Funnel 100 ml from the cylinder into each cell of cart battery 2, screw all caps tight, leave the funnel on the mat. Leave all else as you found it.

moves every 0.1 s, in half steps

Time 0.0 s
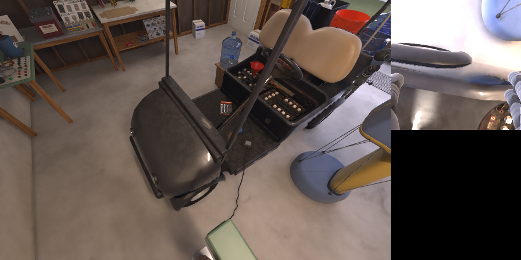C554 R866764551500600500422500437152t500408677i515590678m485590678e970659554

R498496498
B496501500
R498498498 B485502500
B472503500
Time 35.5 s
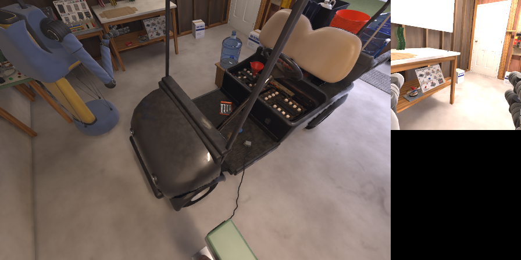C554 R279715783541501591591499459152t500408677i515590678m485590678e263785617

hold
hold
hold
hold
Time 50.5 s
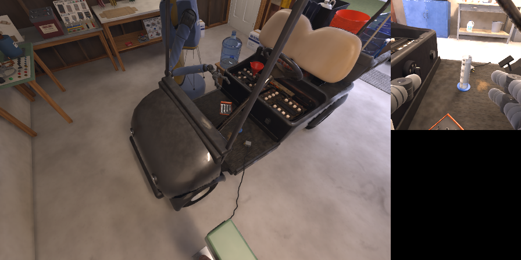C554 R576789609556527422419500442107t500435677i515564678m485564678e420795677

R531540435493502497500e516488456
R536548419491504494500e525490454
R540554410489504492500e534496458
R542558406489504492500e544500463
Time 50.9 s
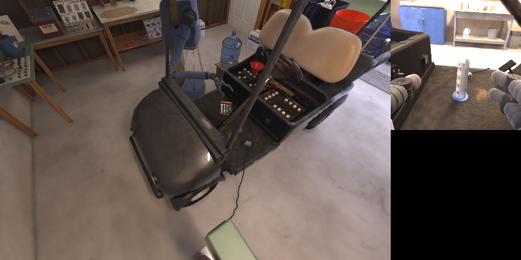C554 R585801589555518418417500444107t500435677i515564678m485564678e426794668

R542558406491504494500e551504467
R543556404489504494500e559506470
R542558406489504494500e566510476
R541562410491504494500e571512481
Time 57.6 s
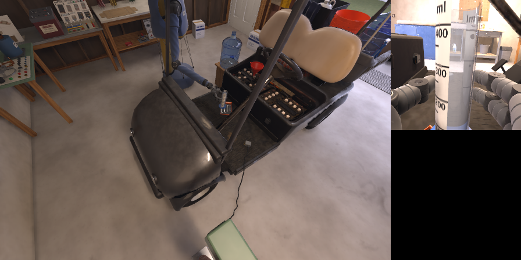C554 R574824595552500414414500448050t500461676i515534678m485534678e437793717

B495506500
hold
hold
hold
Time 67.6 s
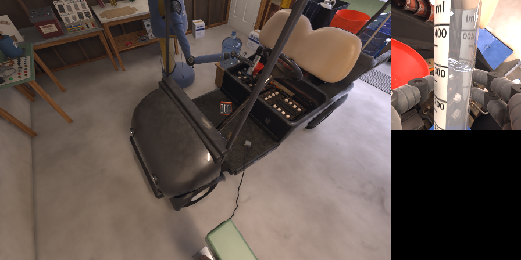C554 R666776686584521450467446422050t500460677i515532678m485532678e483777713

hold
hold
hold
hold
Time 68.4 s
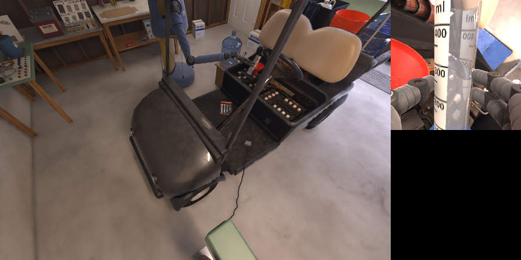C554 R666777686584521450467446423050t500460677i515532678m485532678e483777713

hold
hold
hold
hold
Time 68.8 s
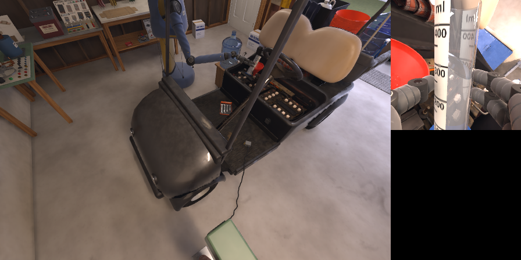C554 R666776686584521450467446423050t500460677i515532678m485532678e483777713

hold
hold
R494490499503500496500
R491484496508500489500
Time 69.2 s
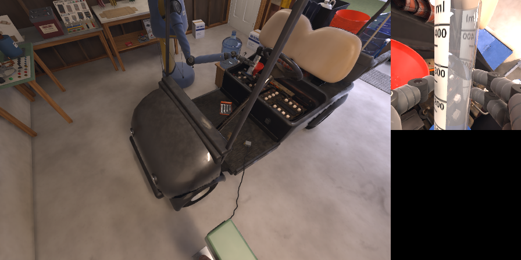C554 R666776685584520450467447422050t500460677i515532678m485532678e483777713

R487480493513500484500
R481478490518500479500
R478472486521500475500
R478470486523500474500
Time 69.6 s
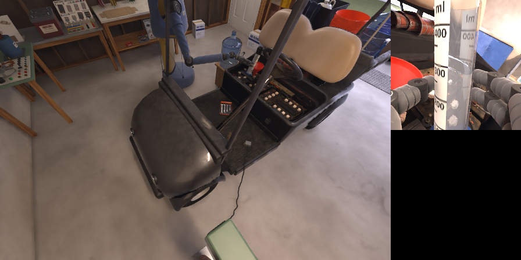C554 R663772683587514452460464416050t500460677i515532678m485532678e478781715

R478470486523500474500e476516510
R474472485521500474500e474516507
R468474478522500472500e470518511
R459478472521500474500e464520509
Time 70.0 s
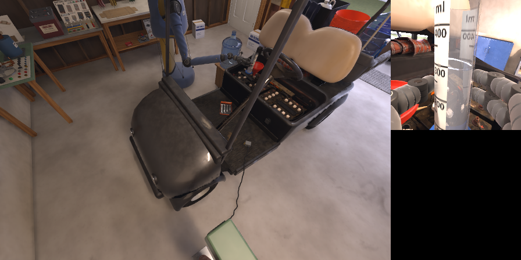C554 R657766679589504454455489411050t500460677i515532678m485532678e471785717

R446480461514504482500e458512498
R436486453506508491500e452506487
R425486443503508496500e443500479
R416490437500508498500e433496475
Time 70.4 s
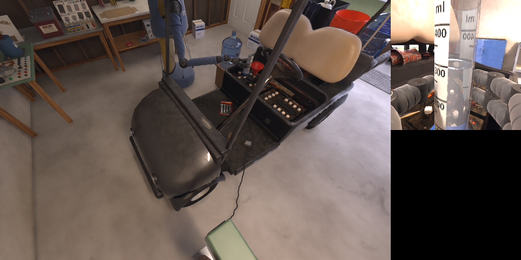C554 R643764668587501451451500413050t500460677i515532678m485532678e459787714

R411492432498510498500e428492472
R408496428498512500500e426490472
R408500428500510500500e425488476
R410502428500510500500e426488480
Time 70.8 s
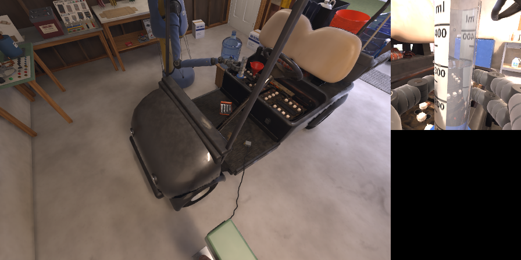C554 R623764652584500445445500416050t500460677i515532678m485533678e441784708

R412512428500512500500e432490485
R414520429498512500500e437492490
R416532429498514500500e443496499
R418538429500514500500e450500505
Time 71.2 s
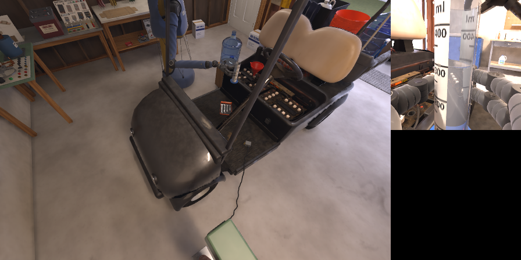C554 R603769636578500438438499422050t500460677i515532678m485533678e426782705

R423546433500514500500e458504508
R425554433498516498500e465508512
R425558433498516498500e471508515
R427560435500514500500e475508516
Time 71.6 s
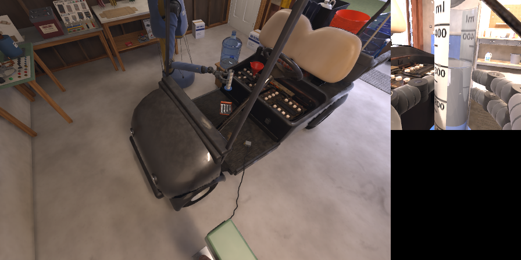C554 R586782620572499430430500428050t500460677i515532678m485533678e417783707

R427562435500514500500e481510517
R428564438500516500500e486512518
R432570442500514500500e491512517
R434572443500512500500e495512515
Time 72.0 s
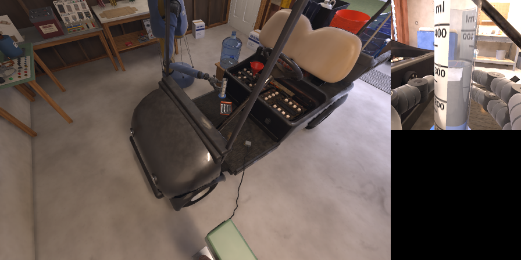C554 R570798606565500424424500435050t500460677i515532678m485533678e412784710

R435576443500512500500e501514516
R437578445500510500500e507514516
R439580448500510500500e513514517
R436582449500512500500e521516516
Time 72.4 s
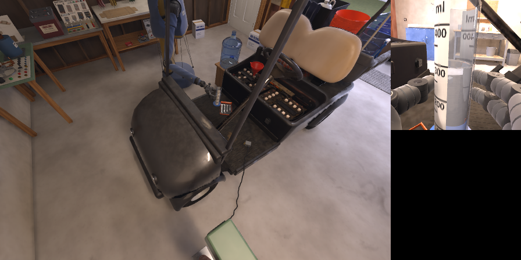C554 R556816592559499419419500441050t500460677i515532678m485533678e412787713

R438582450502512500500e528516515
R442580450502510500500e534514513
R455578461500508500500e544516513
R468578476500506500500e550518514
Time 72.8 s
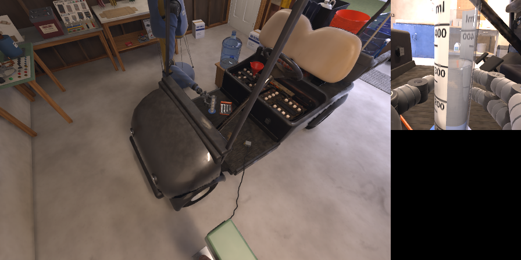C554 R543836582553500415415500447050t500460677i515532678m485533678e418790716

R485560491e548514513
R496542499e543510510
R500526502e533506506
R500516502
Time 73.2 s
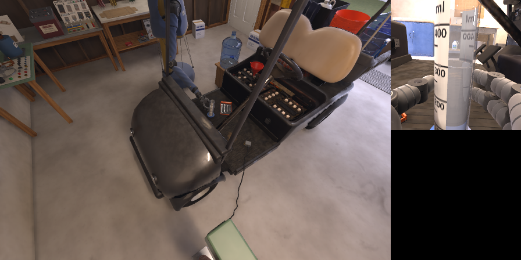C554 R541848580552500415415500448050t500460677i515532678m485533678e426792719

R500504500
hold
hold
hold
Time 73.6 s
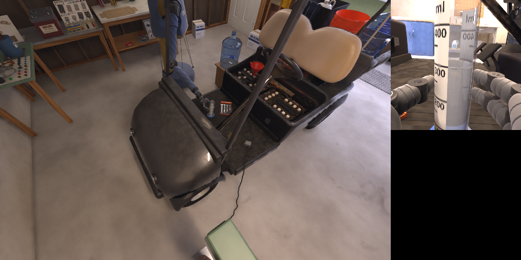C554 R541849580552500414414500448050t500460677i515532678m485533678e427793719

R497494504t500515496i500488497m500488497
Rt500501500i500499500m500499500
R497494506t500499500i500501500m500501500
R494494509t500498500i500503500m500503500
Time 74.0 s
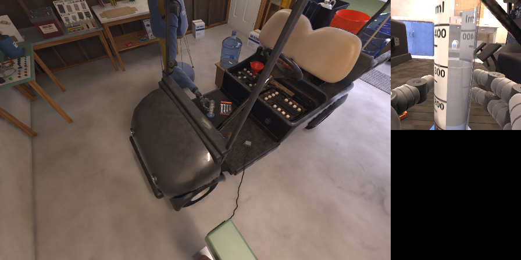C554 R541849581552500414414500448054t500458677i515534678m485534678e426793719

R486494522t500497500i500504500m500503500
R477494536t500493500i500511500m500511500
R467490557500500500500t500485500i500518500m500518500
R464482573t500479500i500524500m500524500e423506530
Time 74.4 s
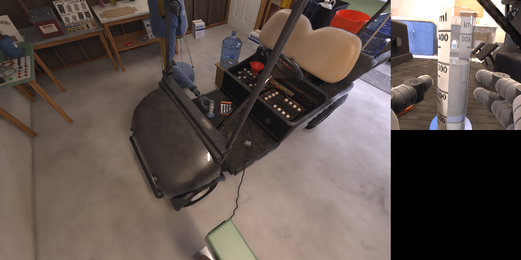C554 R536848588552501414414500448071t500450677i515544679m485544679e417794723

R480460576504498503500t500478500i500526500m500527500e419496517
R505434570507496505500t500476500i500526499m500527499e424486504
R530412559511494506500t500471499i500527499m500527499e441476487
R550400550513494509500t500472495i500528496m500527496e460472474
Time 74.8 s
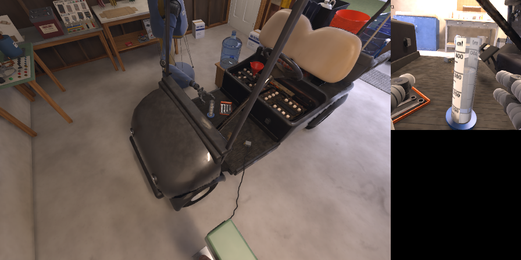C554 R537836604553508416416500446134t500420677i515576679m485577679e399791724

R557392545512492510500t500475490i500527491m500527491e474470467
R556392547515492509500t500481489i500522490m500522490e482470464
R558394550515492509500t500489493e495472464
R562396548514492511500e507476463
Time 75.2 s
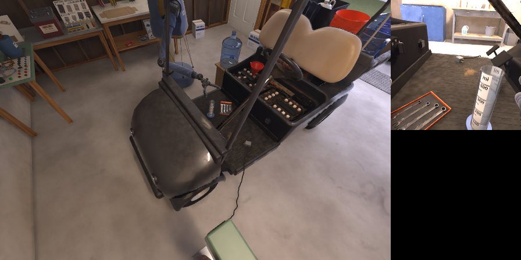C554 R549813614556521420418500442152t500393667i515604669m485605669e395785717

R567406553514492511500m500502498e523482466
R574416559512492510500e540488469
R582428562512494510500e557496476
R587436565512494510500e571504481
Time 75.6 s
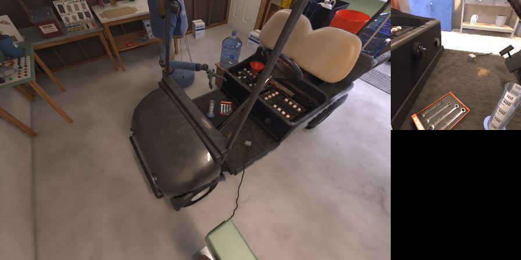C554 R566796627558533425421499439152t500392666i515607668m485607668e404783711

R589442570514492511500e581510489
R590444572514492511500e590514497
R591444570512494510500e603518505
R592446570512494510500e612524519
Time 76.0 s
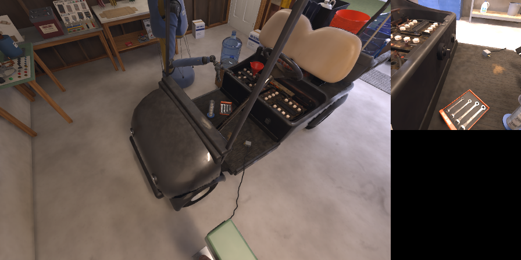C554 R586784643557545432424499435152t500392666i515607668m485607667e424784708

R592446570514492511500e622528533
R592446570514492511500e630530545
R592454572512492510500
R594464573512494510500
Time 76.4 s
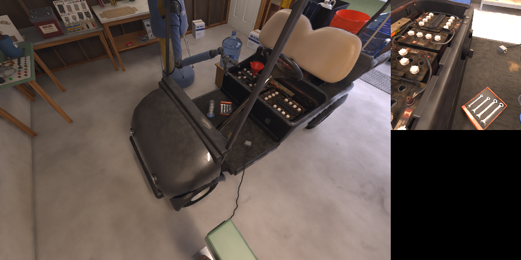C554 R607775658556556439427499431152t500392666i515607668m485607667e451788714

R598476572512494510500
R601486570512494510500
R600494572512492512500
R600498572512492512500
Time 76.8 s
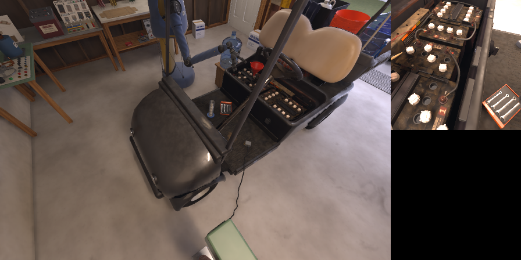C554 R630772674554566447431499428152t500392666i515607668m485607667e479787724

R600498572512494512500
R600498572512494510500
R600498572512494510500
R601500570510494512500
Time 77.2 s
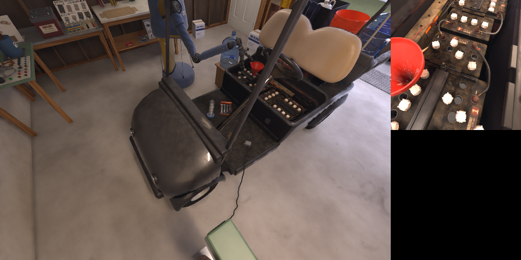C554 R653774690549575456434499425152t500392666i515607668m485607667e504780735

R601502570510494512500
R597506567510494510500e595446545
R585518559507496505500
R569528546
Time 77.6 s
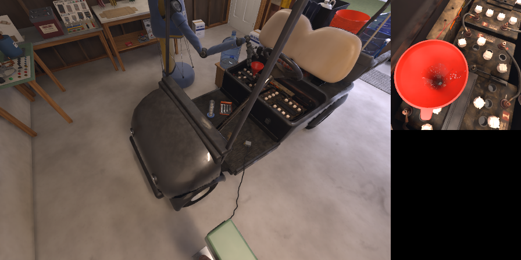C554 R674777704544582463437499423152t500392666i515607668m485607667e525769743

R549528534
R530520522
R513510509
R502502502
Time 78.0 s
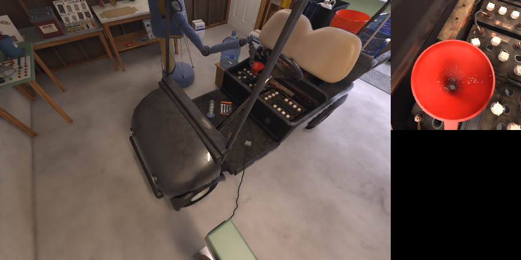C554 R683782709544582463437499422152t500392666i515607668m485607667e529765746

hold
hold
hold
hold
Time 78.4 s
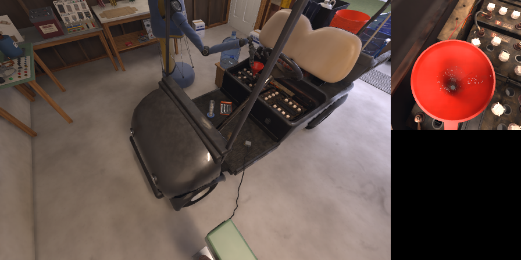C554 R683782709544582464437500422152t500392666i515607668m485607667e529766746

R498498500
hold
hold
hold
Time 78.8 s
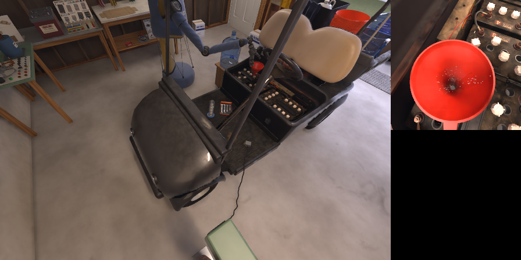C554 R683782709544582464437500422152t500392666i515607668m485607667e529766746

R505506497t500508506i500490507m500492506
R512520492t500512508i500486509m500488508
R516530489t500512508i500486509m500488508
R517534487t500512506i500486505m500488506
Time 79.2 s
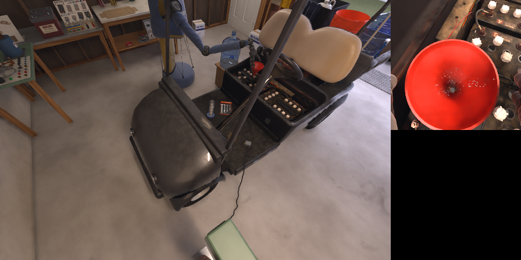C554 R685787707544582464437500422152t500402673i515595676m485597674e530764746

R514526488t500510504i500486503m500489504
R510518492500498498500t500509502i500488501m500489502
R505508497t500493497i500488500m500488501
R500500500i500501500m500487500
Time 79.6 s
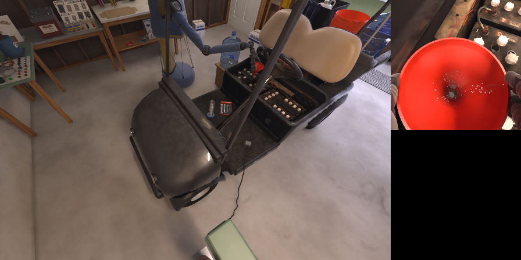C554 R688792705545582464437500422150t500410676i515582678m485583678e531763746

Rt500500501i500497500m500497500
Rt500510505i500495501m500498501
Rt500517507i500488502m500495502
Ri500488502m500489502
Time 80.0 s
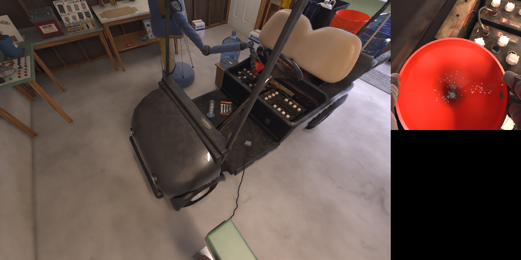C554 R688792705545582465438501422149t500408676i515580678m485578679e531764746

Ri500488502m500489502
Rt500511504i500488502
hold
hold
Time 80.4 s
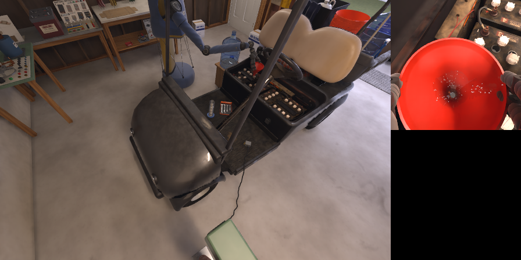C554 R688792705545582465438501422146t500409677i515578678m485576679e531764746

R500494502
R500492502
R498490502
R498488502
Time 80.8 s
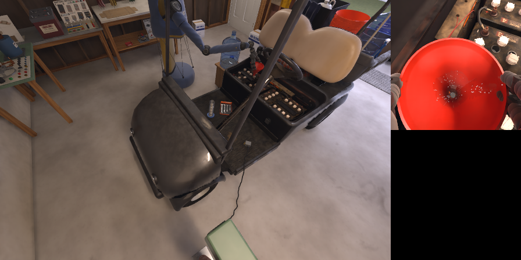C554 R688792705545582465438501422145t500409677i515578678m485576679e531763746

R498484502
R500478502
R500464502
R498448502
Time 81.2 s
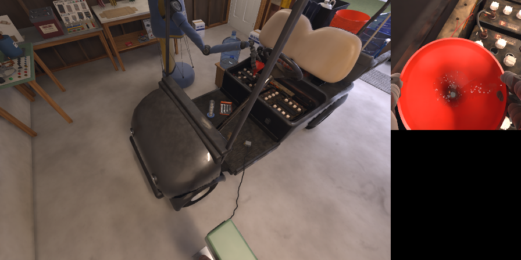C554 R688787705545582464438500422145t500409677i515578678m485576679e532763746

R497434504t500509503i500489502
R494428509
R485446528
R473470546500500502500
